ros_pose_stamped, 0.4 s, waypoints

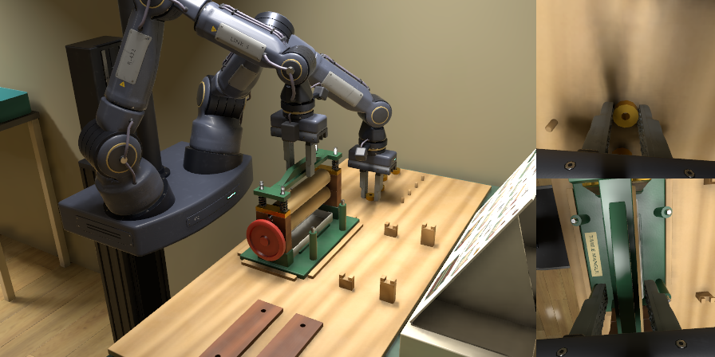R 426 -12 192, 1 0 -100, 100 0 1, 38. L 481 248 28, -1 0 -100, -100 0 1, 25. Base. Camera 995 -989 691, -50 76 -42, 84 54 -5
right_pose: {position: {x: 0.4261, y: -0.0115, z: 0.1916}, orientation: {x: 0.708, y: 0.706, z: 0.005, w: 0.002}}
right_gripper: {position: 0.0378}
left_pose: {position: {x: 0.4811, y: 0.2480, z: 0.0280}, orientation: {x: 0.706, y: -0.708, z: -0.001, w: 0.002}}
left_gripper: {position: 0.0248}
base: {forward: 0.0000, left: 0.0000, turn_left: 0.000}

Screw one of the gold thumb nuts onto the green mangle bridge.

right_pose: {position: {x: 0.4260, y: -0.0288, z: 0.2281}, orientation: {x: 0.708, y: 0.707, z: 0.006, w: 0.003}}
left_pose: {position: {x: 0.4811, y: 0.2459, z: 0.0599}, orientation: {x: 0.706, y: -0.709, z: 0.000, w: 0.002}}
left_gripper: {position: 0.0124}
